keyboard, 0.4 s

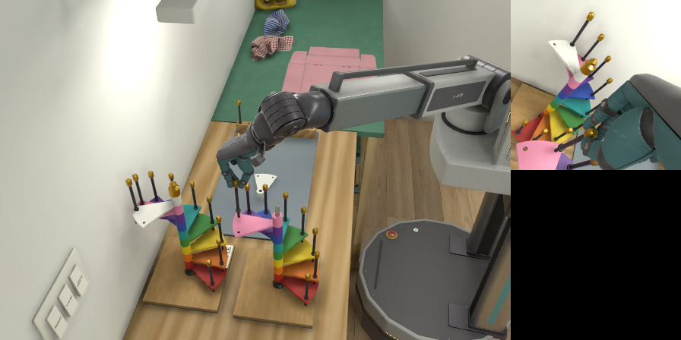R -73 781 832, 2 100 -2, -89 3 45, 4, tips 16 38 122, 24 59 122, 6 54 123, -8 29 64, -17 31 56. Base. Camera 1966, -3 67 74, 100 4 0

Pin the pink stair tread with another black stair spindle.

> f8 s1 x4
